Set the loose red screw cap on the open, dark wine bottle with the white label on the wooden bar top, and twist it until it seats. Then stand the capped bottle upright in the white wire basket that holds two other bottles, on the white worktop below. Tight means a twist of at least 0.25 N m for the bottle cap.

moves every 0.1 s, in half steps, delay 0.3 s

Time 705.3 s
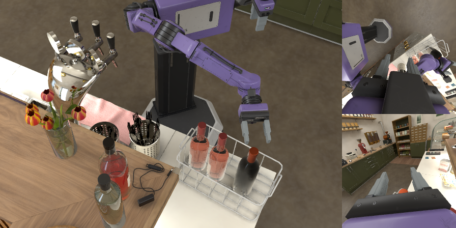C556 R578828442506512401400500494062e504804539 L581790540500600500522500402048e617778602

hold
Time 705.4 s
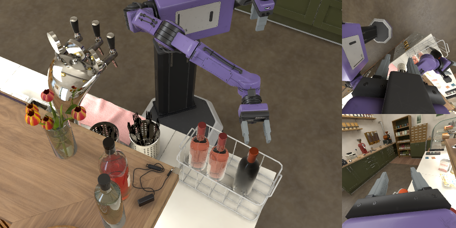C556 R578828442506512401400500494062e504804539 L581790540500600500522500402048e617778602

done
